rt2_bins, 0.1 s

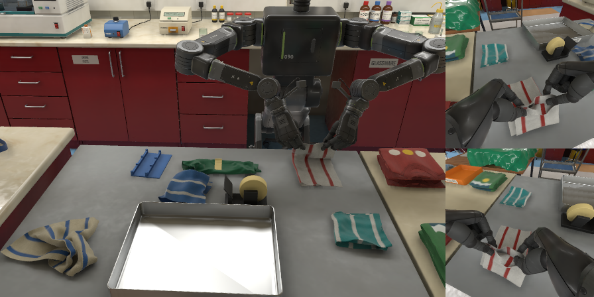R 472 -22 886, -21 53 -82, 97 1 -25, 0, tips 16 41 123, 17 53 125, 7 45 63, -10 43 56, -22 42 51. L 472 52 885, -21 -53 -82, -97 -1 25, 0, tips 14 -38 126, 16 -52 126, 6 -45 63, -10 -43 56, -22 -41 51. Base. Camera 1577 -237 1520, -86 -4 -51, -4 100 0

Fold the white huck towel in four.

0 129 128 127 128 128 128 255 128 128 128 128 128 128 128 128 128 128 128 128 128 128 128 128 128 128 128 129 128 255 128 128 128 128 128 128 128 128 128 128 128 128 128 128 128 128 128 128
